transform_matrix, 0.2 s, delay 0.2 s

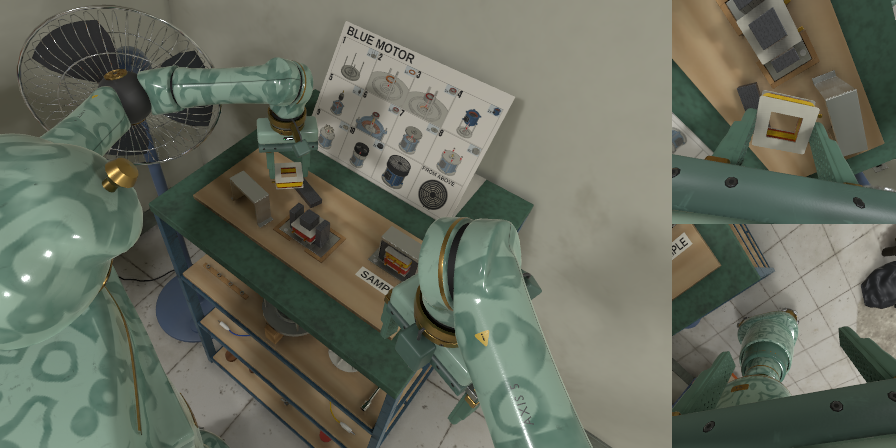R 398 -205 293, 0 0 -100, 0 -100 0, 110. L 519 301 124, 0 1 -100, -89 45 1, 55. Camera 168 -316 823, 39 50 -77, 82 -57 5
right matrix: 1.000 0.000 -0.002 0.398 0.000 -1.000 -0.001 -0.205 -0.002 0.001 -1.000 0.293; gripper: 0.110
left matrix: -0.455 -0.891 -0.003 0.519 -0.891 0.455 0.008 0.301 -0.005 0.006 -1.000 0.124; gripper: 0.055

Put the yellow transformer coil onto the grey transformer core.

right matrix: 1.000 0.000 -0.001 0.399 0.000 -1.000 0.000 -0.205 -0.001 0.000 -1.000 0.293
left matrix: 0.131 -0.991 -0.009 0.515 -0.991 -0.131 0.007 0.230 -0.008 0.008 -1.000 0.114; gripper: 0.045
